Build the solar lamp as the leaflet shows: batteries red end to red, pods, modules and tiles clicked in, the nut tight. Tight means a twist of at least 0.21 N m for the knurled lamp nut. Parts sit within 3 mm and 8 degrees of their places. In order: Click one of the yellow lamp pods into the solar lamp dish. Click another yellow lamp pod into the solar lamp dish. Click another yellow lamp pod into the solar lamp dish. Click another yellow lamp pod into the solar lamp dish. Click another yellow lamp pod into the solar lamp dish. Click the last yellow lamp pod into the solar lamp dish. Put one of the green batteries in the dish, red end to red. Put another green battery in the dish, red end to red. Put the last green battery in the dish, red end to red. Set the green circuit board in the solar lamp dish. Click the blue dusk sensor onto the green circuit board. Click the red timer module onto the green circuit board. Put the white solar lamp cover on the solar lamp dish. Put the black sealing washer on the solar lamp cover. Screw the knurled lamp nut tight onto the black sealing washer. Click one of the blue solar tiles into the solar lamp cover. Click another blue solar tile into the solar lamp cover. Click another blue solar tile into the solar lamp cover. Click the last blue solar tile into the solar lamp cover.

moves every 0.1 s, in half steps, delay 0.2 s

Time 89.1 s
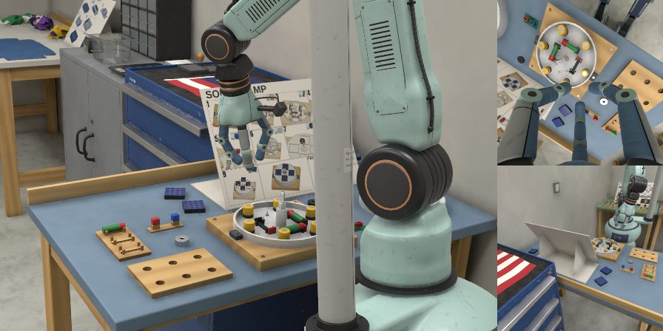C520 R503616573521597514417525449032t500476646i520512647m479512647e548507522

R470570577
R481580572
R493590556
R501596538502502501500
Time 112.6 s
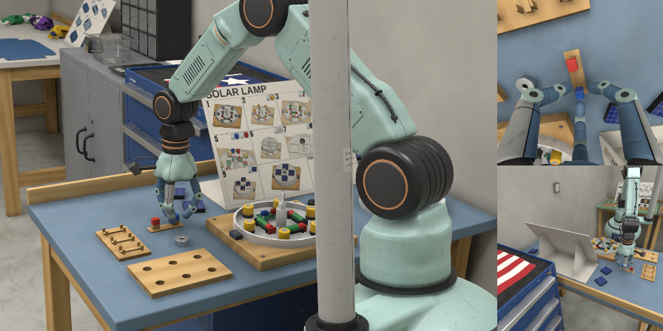C520 R466659598500600500518500598030t500477647i520511646m480512647e514539555

hold
Ri496498500
Rt500506500i496498500m505498500
Rt500505500i496498500m505498500
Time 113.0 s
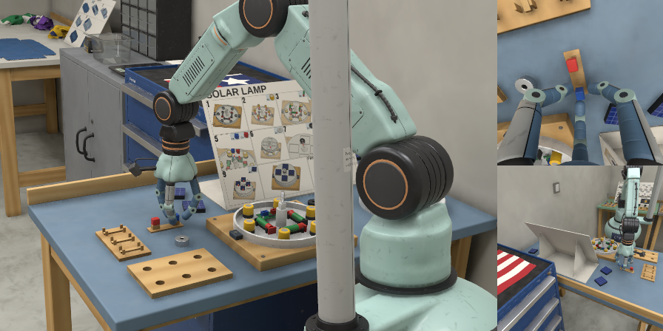C520 R466659598500600500518500598024t500481647i518510647m482510647e514539555

Rt500506500i496498500m505498500
Rt500500499i496497500m505497500
Rt500503499i499499500m501499500
Rt500506497i495497497m505497497
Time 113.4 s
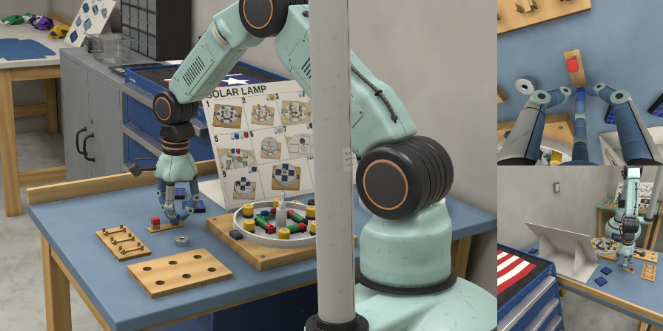C520 R466659598500600500518500598015t500485648i514508647m487508647e514539555

Rt500510496i491495495m509495495
R500500500t500511494i489494493m511494493
R499486502t500510495
R503470502i490493494m510494494
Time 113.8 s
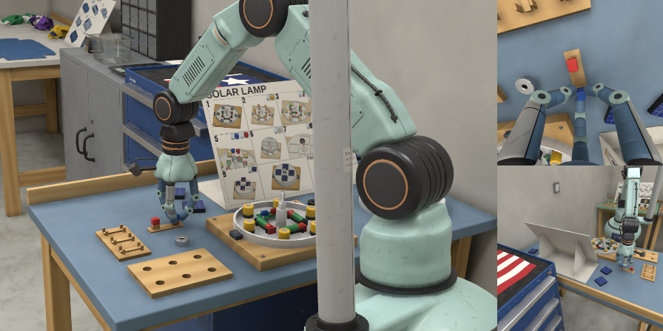C520 R467659598500600500518500598013t500486647i513508647m488507647e514539555

R522462501
R546460501i490492494m509497496
R569460505
R584462507
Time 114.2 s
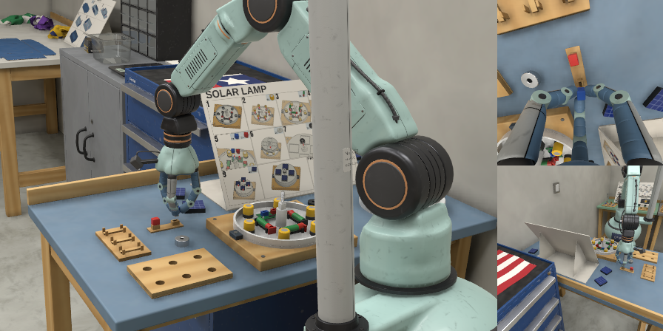C520 R468654598500600500518500598010t500488646i513508646m489505645e517536553

R589466505
R592468504
R593474503
R594480501
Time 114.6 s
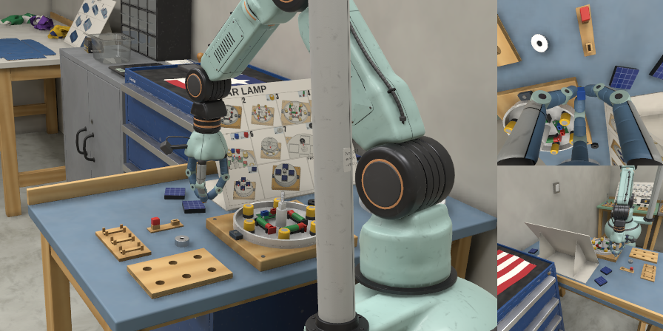C520 R485646599500600500518500598010t500488646i513508646m490505645e528526550

R588490500
R576500495t500507497i490492494m509498496
R561512491t500506498i491493495m507500497
R543520490500498500500t500505498i492493496m506500498
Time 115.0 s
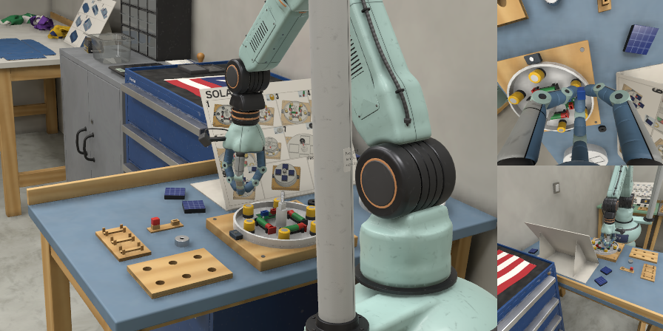C520 R503642599499600500518500598010t500488646i513508646m490505645e538519546

R528522491i491494495m505500498
R516518493
R507510495
hold
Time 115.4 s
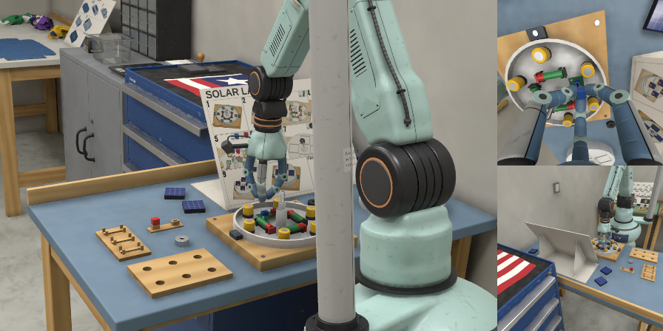C520 R516645597499600500517500599011t500488646i514508647m490507646e542518546

hold
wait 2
Rt501505498i490493494m504499498
R500504500501496503500
R503506499503490506500
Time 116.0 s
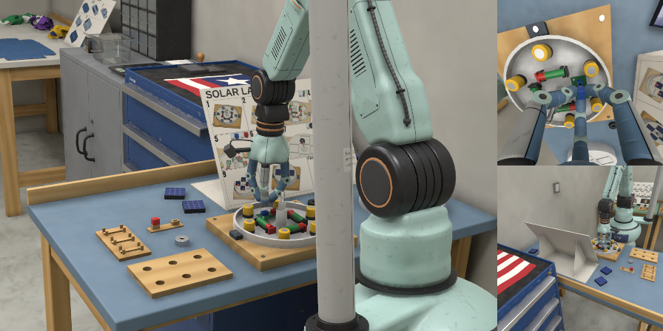C520 R517646597500600500517500598011t500488646i514508646m490507646e542518546

R504508500505488507500
R503508499503490506500
R501508498502494504500
R500506500
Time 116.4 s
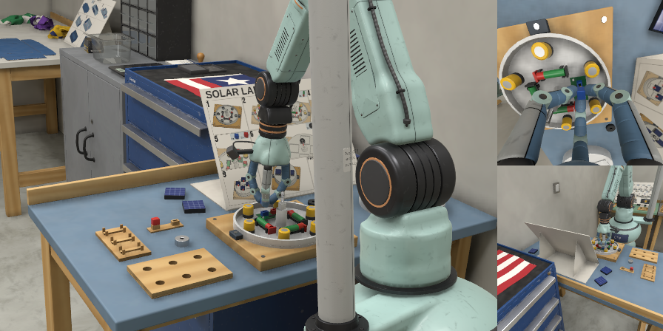C520 R517648597496600502512499599011t500488647i514508646m490507646e542518546

R500506500
R500506500
R501504498
R500504500
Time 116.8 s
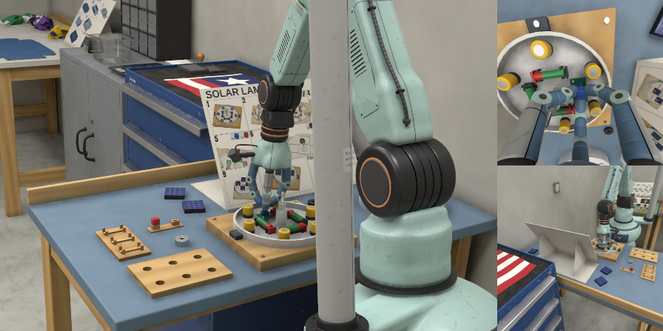C520 R517649597494600503509498600011t500488647i514508646m490507646e542518547

Rt501505498m503500499
R500500500t501506497m504500498
Rt501507497i489493494m505499498
Rt501507497i489492494
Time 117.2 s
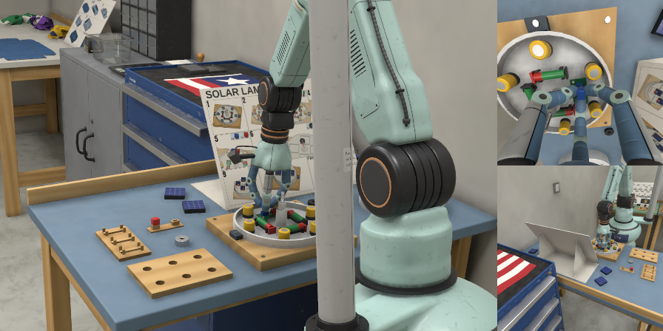C520 R517650597494600503509498600011t500488647i514507646m490506645e542518547

Rt501506497
Rt501506497i490493495
hold
Rm504500499
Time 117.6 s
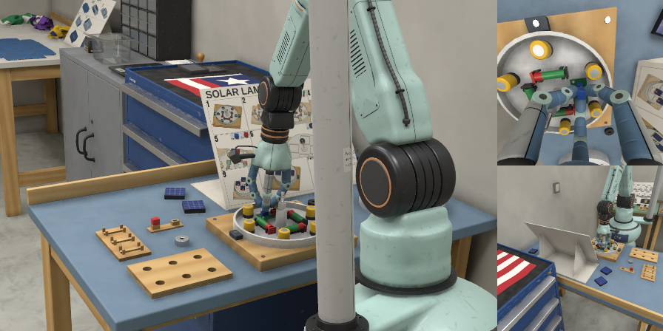C520 R517650596494600503509498600011t500488646i513508646m490507646e542518547

R500504500500498500500t501507496i486490492m507499497
R500508500t501508496
R500510500t501508496i485489491m508498496
R500514500t501510496i484489490m510497496
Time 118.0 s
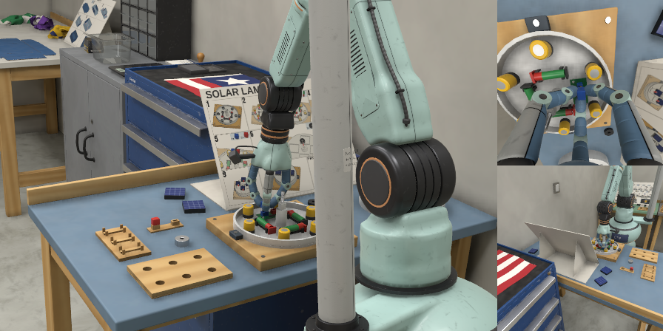C520 R517650596494600503508498600010t500488646i513508646m490507645e542518547

Rt501511495m511496495
Rt501512494i484489490m511496494
Rt501512494
Rt501512494m510496495
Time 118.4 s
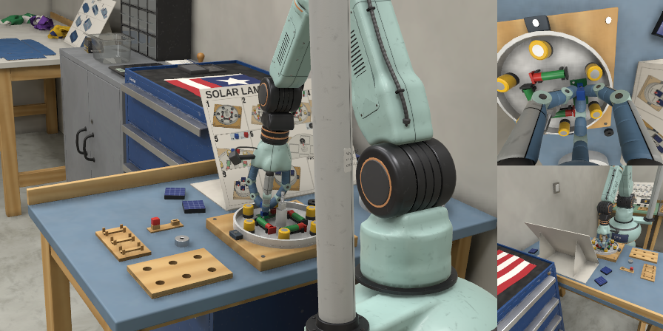C520 R517650596494600503508497600009t500488646i513507645m491506645e542519548

Rt501512494
R500508500t501512494
R500502500t501512494
R500500500t501512494
